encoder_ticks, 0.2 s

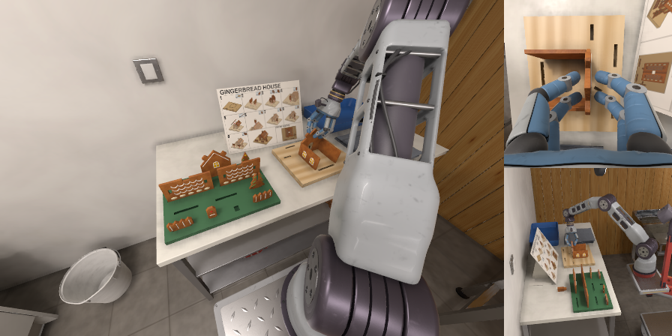R joints 41 45 75 15 76 -50, 787 -350 122, -3 35 -94, 100 7 -1, 21, tips 18 -18 147, 18 18 147, -18 18 147, -18 -18 147. Torso joints 406. Base. Camera 290 159 531, 67 -27 -69, -38 -93 0
2509,2556,2901,2213,2910,1481,21,18,-18,147,18,18,147,-18,18,147,-18,-18,147,406,0,0,2048

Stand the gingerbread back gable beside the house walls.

2508,2536,2883,2211,2946,1491,21,18,-19,146,18,19,147,-18,18,147,-18,-17,146,406,0,0,2048
